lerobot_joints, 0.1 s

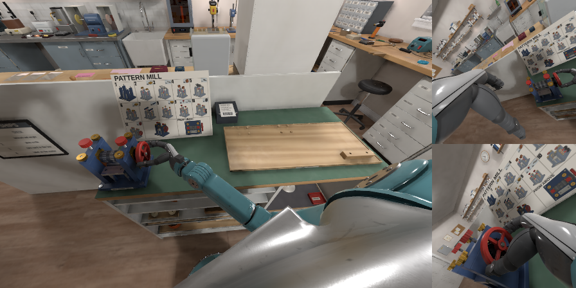R joints 10 0 -25 101 10 -19 90, 534 21 974, 42 91 1, 90 -42 -14, 86, tips 15 -3 124, 24 99 125, 6 98 125. L joints 120 48 -57 109 89 -115 59, 413 231 1322, 0 0 -100, -100 0 0, 96, tips 15 12 123, 21 -106 124, 4 -106 125. Torso joints 329. Base. Head -30 48. Camera 129 -39 1383, 58 -34 -74, -50 -87 0
{"right_j1.pos": 10.5, "right_j2.pos": 0.5, "right_j3.pos": -25.3, "right_j4.pos": 101.3, "right_j5.pos": 9.7, "right_j6.pos": -19.5, "right_j7.pos": 89.7, "right_grip.pos": 90, "right_thumb_x.pos": 15.0, "right_thumb_y.pos": -2.6, "right_thumb_z.pos": 124.1, "right_index_x.pos": 23.9, "right_index_y.pos": 98.5, "right_index_z.pos": 125.2, "right_middle_x.pos": 6.3, "right_middle_y.pos": 98.4, "right_middle_z.pos": 125.0, "left_j1.pos": 120.0, "left_j2.pos": 47.7, "left_j3.pos": -56.8, "left_j4.pos": 109.5, "left_j5.pos": 89.1, "left_j6.pos": -114.9, "left_j7.pos": 59.1, "left_grip.pos": 100, "left_thumb_x.pos": 15.2, "left_thumb_y.pos": 12.0, "left_thumb_z.pos": 123.1, "left_index_x.pos": 21.2, "left_index_y.pos": -105.7, "left_index_z.pos": 124.2, "left_middle_x.pos": 4.1, "left_middle_y.pos": -106.2, "left_middle_z.pos": 125.3, "t1.pos": 328.9, "forward.pos": 0.0, "left.pos": 0.0, "turn_left.pos": 0.0, "pan.pos": -30.0, "tilt.pos": 47.9}

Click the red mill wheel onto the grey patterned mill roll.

{"right_j1.pos": 10.3, "right_j2.pos": 0.9, "right_j3.pos": -25.4, "right_j4.pos": 101.6, "right_j5.pos": 10.1, "right_j6.pos": -19.5, "right_j7.pos": 89.7, "right_grip.pos": 92, "right_thumb_x.pos": 15.0, "right_thumb_y.pos": -4.7, "right_thumb_z.pos": 124.1, "right_index_x.pos": 23.8, "right_index_y.pos": 98.7, "right_index_z.pos": 125.5, "right_middle_x.pos": 6.3, "right_middle_y.pos": 98.5, "right_middle_z.pos": 125.1, "left_j1.pos": 120.0, "left_j2.pos": 47.6, "left_j3.pos": -56.8, "left_j4.pos": 109.5, "left_j5.pos": 89.1, "left_j6.pos": -114.9, "left_j7.pos": 59.1, "left_grip.pos": 100, "left_thumb_x.pos": 15.2, "left_thumb_y.pos": 12.0, "left_thumb_z.pos": 123.1, "left_index_x.pos": 21.2, "left_index_y.pos": -105.7, "left_index_z.pos": 124.2, "left_middle_x.pos": 4.1, "left_middle_y.pos": -106.2, "left_middle_z.pos": 125.3, "t1.pos": 328.9, "forward.pos": 0.0, "left.pos": 0.0, "turn_left.pos": 0.0, "pan.pos": -30.0, "tilt.pos": 47.9}
